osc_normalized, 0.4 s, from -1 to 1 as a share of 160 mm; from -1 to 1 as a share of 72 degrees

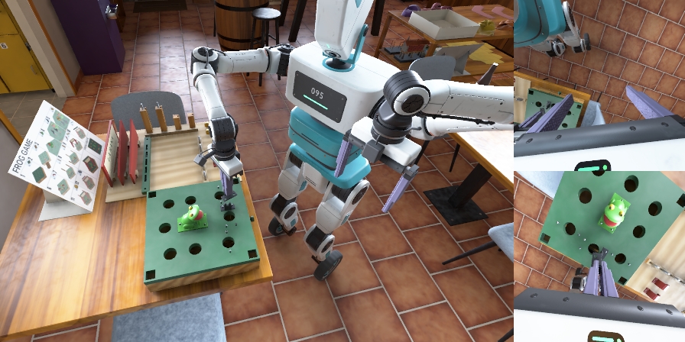R 471 -53 195, 0 0 -100, -9 -100 0, 5. L 319 304 418, 0 0 -100, 0 100 0, 128. Base. Camera 807 465 939, -46 -51 -73, -76 65 2

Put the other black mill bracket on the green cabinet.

[0.137, 0.222, -0.156, -0.004, 0.001, -0.219, 0.99, 0.000, 0.000, 0.000, 0.000, 0.000, 0.000, -1.00, 0.000, 0.000, 0.000]
